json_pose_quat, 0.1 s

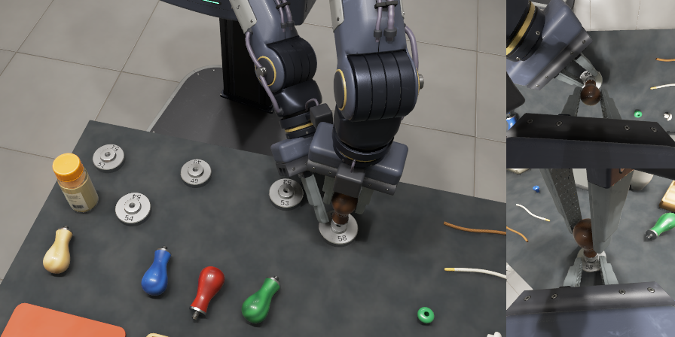R 505 425 26, 50 58 -64, 75 -66 0, 30. L 519 439 87, 0 0 -100, -6 100 0, 34. Camera 923 481 721, -52 -23 -82, -41 91 0
{"right": {"position": [0.505, 0.425, 0.026], "rotation": [0.177, -0.824, -0.374, -0.386], "gripper": 0.030}, "left": {"position": [0.519, 0.439, 0.087], "rotation": [0.001, 0.032, -0.999, 0.000], "gripper": 0.034}}

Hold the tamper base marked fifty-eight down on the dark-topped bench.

{"right": {"position": [0.505, 0.422, 0.016], "rotation": [0.172, -0.829, -0.375, -0.378]}, "left": {"position": [0.519, 0.439, 0.083], "gripper": 0.001}}
